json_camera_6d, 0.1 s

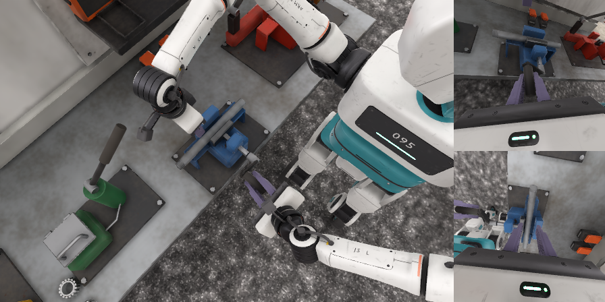R -89 -64 773, 16 20 97, -74 -62 25, 36. L 75 82 812, -34 -42 84, 60 -78 -15, 24. Camera 944, -3 -34 -94
{"right": {"position": [-0.089, -0.064, 0.773], "rotation": [-0.653, 0.756, -0.050, -0.740, -0.623, 0.254], "gripper": 0.036}, "left": {"position": [0.075, 0.082, 0.812], "rotation": [-0.725, -0.455, -0.517, 0.601, -0.784, -0.153], "gripper": 0.024}}

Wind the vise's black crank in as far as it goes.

{"right": {"position": [-0.088, -0.064, 0.773], "rotation": [-0.654, 0.755, -0.051, -0.740, -0.623, 0.253], "gripper": 0.036}, "left": {"position": [0.102, 0.041, 0.794], "rotation": [-0.730, -0.438, -0.525, 0.590, -0.791, -0.162], "gripper": 0.020}}
